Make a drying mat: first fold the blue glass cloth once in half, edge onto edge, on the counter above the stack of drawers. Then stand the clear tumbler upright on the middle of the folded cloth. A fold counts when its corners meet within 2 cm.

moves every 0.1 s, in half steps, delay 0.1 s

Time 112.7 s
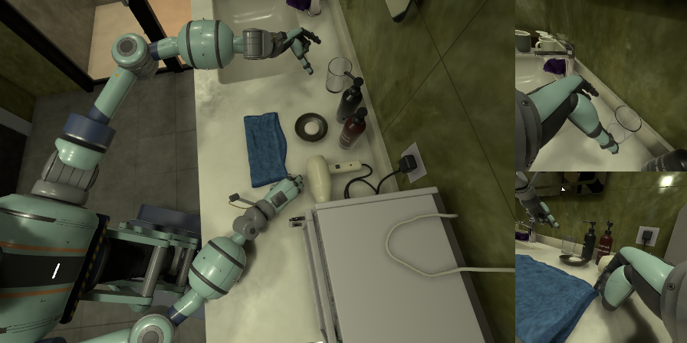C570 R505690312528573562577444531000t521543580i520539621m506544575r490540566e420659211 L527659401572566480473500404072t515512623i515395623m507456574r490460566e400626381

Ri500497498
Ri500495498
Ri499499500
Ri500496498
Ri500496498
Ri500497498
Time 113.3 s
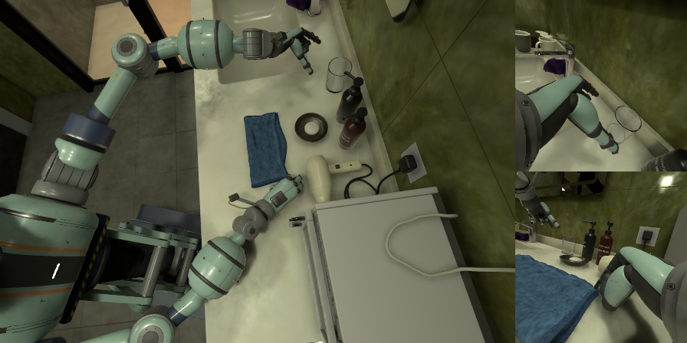C570 R505690312528573563577444531000t521543581i519540622m506544575r490540566e420659211 L527659401572566480473500404072t515512623i515395623m507456574r490460566e400626381

R491506499i500498499
Ri499501500
Ri498502500
Ri498503501
hold
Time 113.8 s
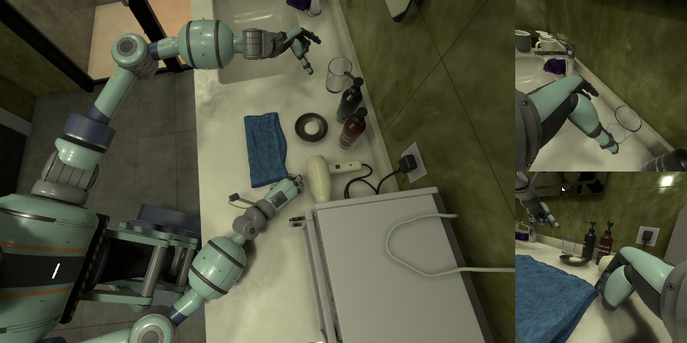C570 R505690312528573562577444531000t521544580i518542622m506544575r490540566e420659211 L527659401572566480473500404072t515512623i515395623m507456574r490460566e400626381

hold
Ri499500500
hold
Ri499499499
hold
hold
Ri499498499
Ri500497499
hold
Ri500496498
Ri500496498
Ri500496498
Ri500496498
Ri501495498
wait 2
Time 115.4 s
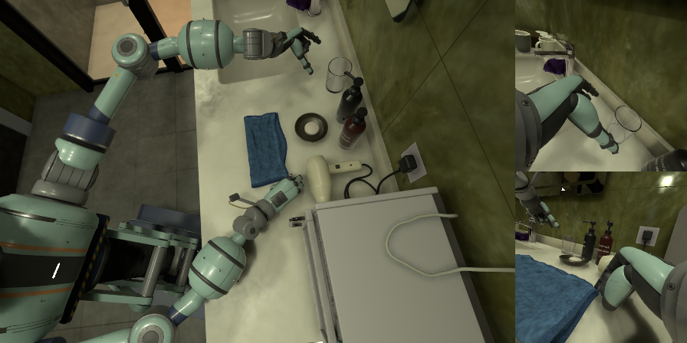C570 R505690312528573562577444531000t521544580i518542622m506544575r490540566e420659211 L527659401572566480473500404072t515512623i515395623m507456574r490460566e400626381

R488506496
R486506493
R488506492
R489502494i500497498
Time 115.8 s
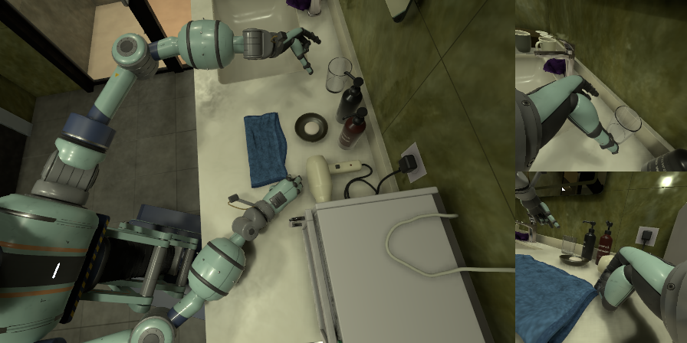C570 R504690311528573562577444531000t521544580i519541622m506544575r490540566e420659210 L527659401572566480473500404072t515512623i515395623m507456574r490460566e400626381

R490498497
R491490499i500498499
R492480501i499500500
R490468497i498505502
